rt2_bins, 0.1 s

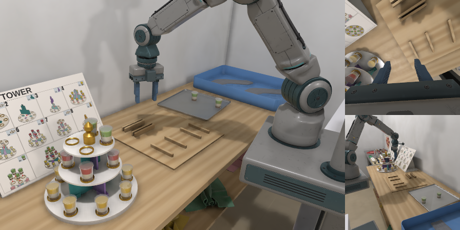R 559 130 225, 0 0 -100, -57 -82 0, 54. Camera 30 962 630, 41 -81 -43, -88 -47 6

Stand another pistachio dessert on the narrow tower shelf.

0 125 109 124 128 128 127 130
